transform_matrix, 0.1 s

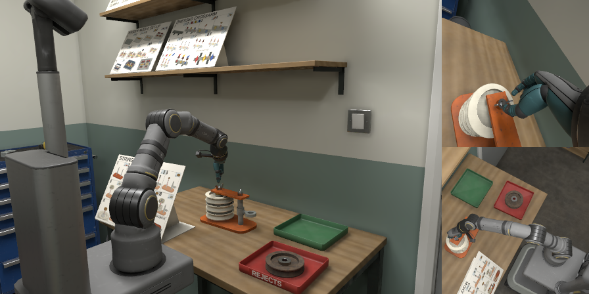R 594 200 181, 0 0 -100, 82 57 0, 14, tips 13 20 104, 13 57 105, 5 37 62. Base. Camera -411 -765 574, 71 68 -18, 68 -73 -2
matrix: -0.575 0.818 -0.004 0.594 0.818 0.575 0.000 0.200 0.002 -0.003 -1.000 0.181; gripper: 0.014; thumb: 0.013 0.020 0.104; index: 0.013 0.057 0.105; middle: 0.005 0.037 0.062
base: 0.000 0.000 0.000

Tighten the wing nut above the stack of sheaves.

matrix: -0.594 0.804 -0.004 0.595 0.804 0.594 -0.003 0.200 0.000 -0.005 -1.000 0.160; gripper: 0.016; thumb: 0.013 0.019 0.105; index: 0.013 0.060 0.105; middle: 0.005 0.036 0.061
